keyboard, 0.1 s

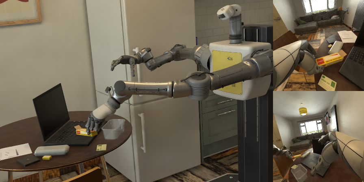R -103 384 2073, -20 53 -82, -90 -44 -6, 104, tips 9 -10 133, 25 112 135, 7 113 135, -11 113 131. L -245 565 1596, -37 90 24, 65 7 76, 16, tips 15 -27 134, 16 -72 135, 7 -47 70, -11 -45 62. Camera 670, -2 24 97, 100 8 0

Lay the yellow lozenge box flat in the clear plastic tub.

L> d4 r7 w8 k1 e4 j1 x15 ring 0 -1 -1
